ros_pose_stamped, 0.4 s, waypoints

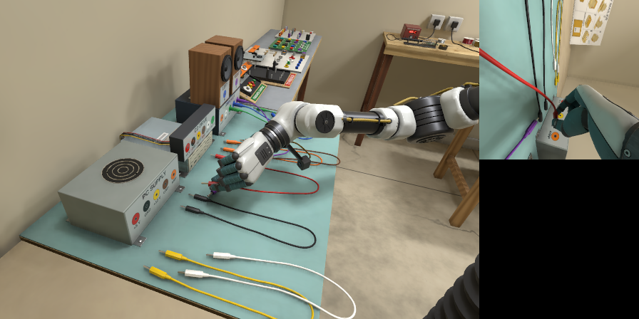R 579 -433 53, 76 -33 -56, 44 90 7, 0, tips 14 36 124, 16 57 126, 7 45 63, -10 42 57, -22 42 52. Base. Camera 710 26 464, -29 -75 -59, -95 32 6
pose: {position: {x: 0.5793, y: -0.4326, z: 0.0533}, orientation: {x: 0.214, y: 0.858, z: -0.074, w: 0.462}}
gripper: {position: 0.0004}
thumb: {thumb_x: 0.0136, thumb_y: 0.0359, thumb_z: 0.1244}
index: {index_x: 0.0158, index_y: 0.0574, index_z: 0.1257}
middle: {middle_x: 0.0067, middle_y: 0.0452, middle_z: 0.0634}
ring: {ring_x: -0.0100, ring_y: 0.0423, ring_z: 0.0571}
little: {little_x: -0.0222, little_y: 0.0417, little_z: 0.0518}
base: {forward: 0.0000, left: 0.0000, turn_left: 0.000}

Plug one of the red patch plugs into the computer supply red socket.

pose: {position: {x: 0.6143, y: -0.3425, z: 0.0639}, orientation: {x: 0.276, y: 0.838, z: -0.111, w: 0.458}}
gripper: {position: 0.0000}
thumb: {thumb_x: 0.0153, thumb_y: 0.0441, thumb_z: 0.1223}
index: {index_x: 0.0168, index_y: 0.0486, index_z: 0.1228}
middle: {middle_x: 0.0067, middle_y: 0.0442, middle_z: 0.0644}
ring: {ring_x: -0.0100, ring_y: 0.0424, ring_z: 0.0572}
little: {little_x: -0.0213, little_y: 0.0409, little_z: 0.0514}
base: {forward: 0.0000, left: 0.0002, turn_left: 0.001}
